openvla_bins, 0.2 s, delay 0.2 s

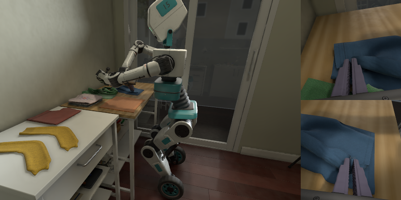R -159 -92 1312, 14 45 88, 97 10 -21, 9. L -346 -135 1417, 18 26 95, 97 11 -22, 6. Base. Camera 1163, 3 -94 -34

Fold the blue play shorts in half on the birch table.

128 128 128 128 129 128 39 128 128 128 128 128 128 37 128 128 128
